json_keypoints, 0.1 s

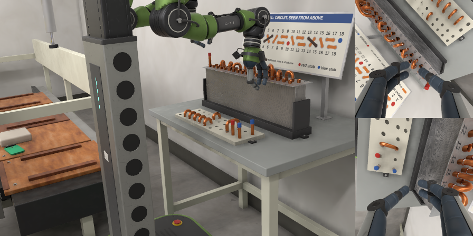R 368 -204 209, 34 11 -93, 87 33 35, 17, tips 0 -18 145, 12 16 146, -12 17 147. L 403 212 330, 41 -30 -86, -52 70 -49, 18, tips 0 18 145, 12 -17 147, -12 -17 147. Base. Camera -520 -1291 522, 43 86 -29, 88 -46 -7
{"right": {"points": [327.6, -217.7, 321.5, 351.7, -210.3, 202.8, 384.2, -198.1, 215.9], "thumb": [0.0, -17.8, 145.2], "index": [11.5, 16.4, 146.3], "middle": [-11.5, 16.5, 146.5]}, "left": {"points": [354.0, 247.5, 434.0, 393.0, 225.1, 321.1, 412.6, 198.3, 339.6], "thumb": [0.0, 17.9, 145.4], "index": [11.5, -17.2, 146.9], "middle": [-11.5, -17.2, 147.1]}, "base": [0.0, 0.0, 0.000]}

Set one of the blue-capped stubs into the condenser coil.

{"right": {"points": [317.3, -215.9, 283.1, 331.1, -210.5, 162.6, 363.4, -195.4, 172.7], "thumb": [0.0, -17.1, 145.1], "index": [11.5, 16.5, 146.3], "middle": [-11.5, 16.0, 146.4]}, "left": {"points": [350.6, 286.6, 440.9, 375.0, 265.0, 323.8, 390.3, 233.5, 339.0], "thumb": [0.0, 18.0, 145.4], "index": [11.5, -17.0, 146.9], "middle": [-11.5, -17.1, 147.1]}, "base": [-0.1, 0.0, 0.000]}
